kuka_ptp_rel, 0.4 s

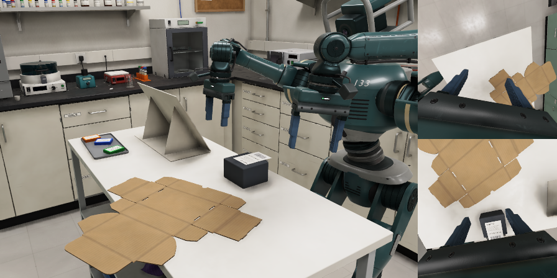R joints 123 44 -107 98 -72 90 -125, 474 -212 243, 11 -2 -99, -6 -100 1, 78. L joints 134 34 -124 84 -57 82 -86, 520 204 282, 13 -4 -99, 81 -57 13, 82. Torso joints 377. Base. Camera 1144 684 555, -55 -77 -32, -81 59 -3

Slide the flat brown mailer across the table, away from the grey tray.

R: PTP_REL {A1 -6.77, A2 -0.33, A3 -4.38, A4 -9.09, A5 -8.27, A6 -9.30, A7 -5.98}
R: GRIP(66.5)
L: PTP_REL {A1 -4.44, A2 -11.44, A3 -3.29, A4 0.35, A5 -3.92, A6 -12.78, A7 52.41}
L: GRIP(70.2)
SET_torso({t1 1.1})
